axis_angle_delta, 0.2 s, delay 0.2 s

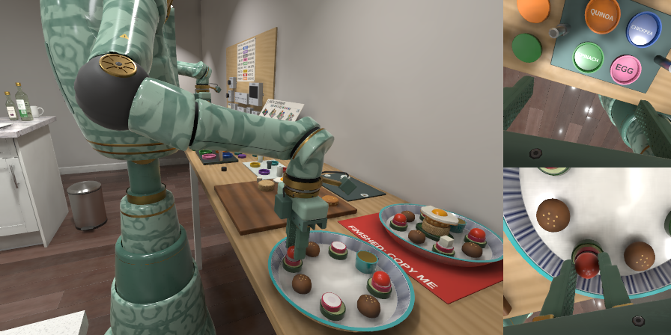R 235 -527 52, 0 1 -100, -15 -99 -1, 25. L 307 353 192, 0 0 -100, 0 -100 0, 110. Base. Camera -33 -863 357, 42 85 -32, 90 -44 2

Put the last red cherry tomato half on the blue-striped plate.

right position: 0.0 0.1 -0.6; rotation: -1.00 -0.06 -0.01 0.3; gripper: 2.3
left position: 0.0 0.0 0.0
base: 0.0 0.0 0.0
